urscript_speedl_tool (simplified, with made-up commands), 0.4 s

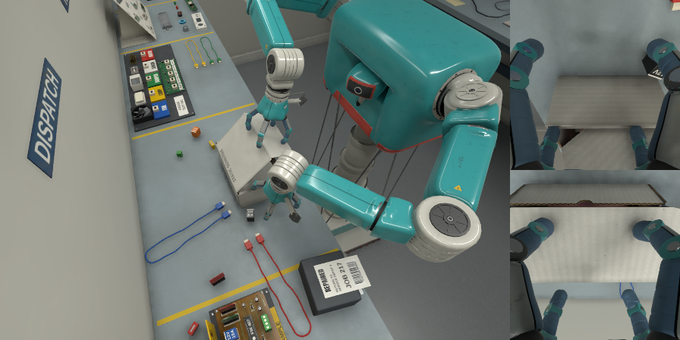R 4 572 543, -22 97 -10, -37 -17 -91, 95, tips 0 -56 124, 53 0 123, 0 52 124, -54 0 124. L 24 679 396, -11 96 26, -40 20 -89, 120, tips 0 66 123, 66 0 124, 0 -67 123, -66 0 123. Base. Camera 761, -4 81 59, 100 5 0

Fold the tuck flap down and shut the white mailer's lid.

right: speedl(in_tool([-0.039, 0.037, 0.080, 0.00, 0.00, 0.00]), a=5)
right: rq_move(54)
right: set_thumb([0.000, -0.016, -0.003])
right: set_index([0.038, 0.000, -0.001])
right: set_middle([0.000, 0.033, 0.000])
right: set_ring([-0.028, 0.000, -0.003])
left: speedl(in_tool([0.000, 0.000, 0.000, 0.00, 0.00, 0.00]), a=5)
left: rq_move(42)
left: set_thumb([0.000, 0.000, 0.000])
left: set_index([0.000, 0.000, 0.000])
left: set_middle([0.000, 0.000, 0.000])
left: set_ring([0.000, 0.000, 0.000])
set_base([0.000, 0.000, 0.000])
